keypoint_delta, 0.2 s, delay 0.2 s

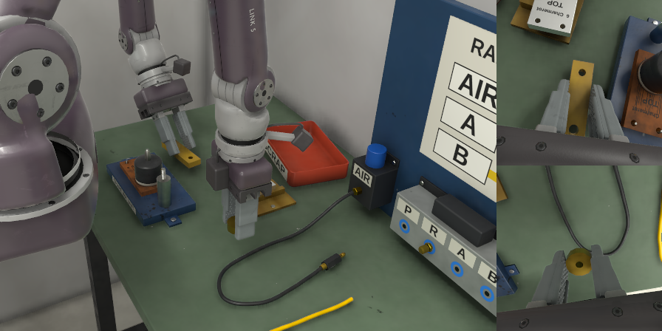R 5 551 684, 0 100 0, 46 1 -89, 30. L -109 605 977, 38 79 -49, -78 0 -62, 26. Base. Camera 1424, 2 55 83, 100 -3 0

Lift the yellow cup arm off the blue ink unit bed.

R500500500514500473486500527 L500505499521500517479500485 B500500500
